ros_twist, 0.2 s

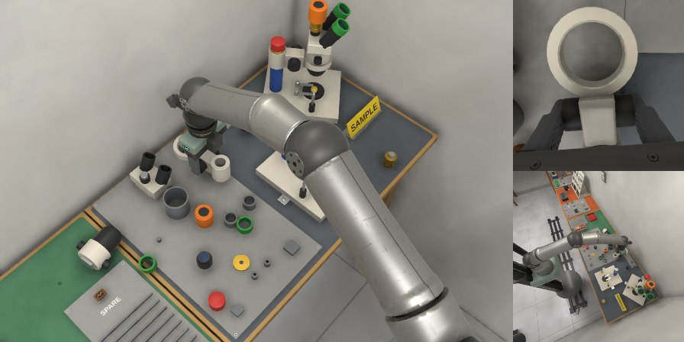R 710 -130 39, 0 0 -100, 10 -100 0, 64. Base. Camera 113 361 1118, 37 -42 -83, -74 -67 1

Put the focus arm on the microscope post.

twist: {linear: {x: -0.052, y: -0.017, z: 0.089}, angular: {x: 0.00, y: 0.00, z: -0.72}}
gripper: {position: 0.054}
cmd_vel: {linear: {x: 0.000, y: 0.000}, angular: {z: 0.00}}
